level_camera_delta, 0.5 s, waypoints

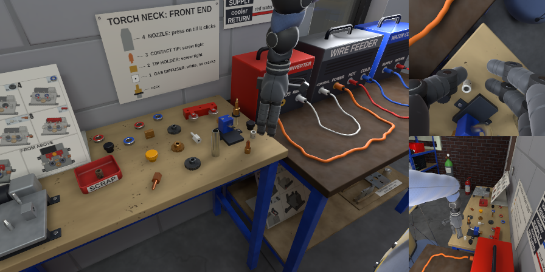R 185 430 611, 0 100 0, -39 0 -92, 26, tips 0 -25 177, 15 23 178, -15 23 178. Base. Camera 1320, -2 60 80, 100 3 0

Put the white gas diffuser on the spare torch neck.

R483500516500419500501t500500500i500500500m500501500 B500500500
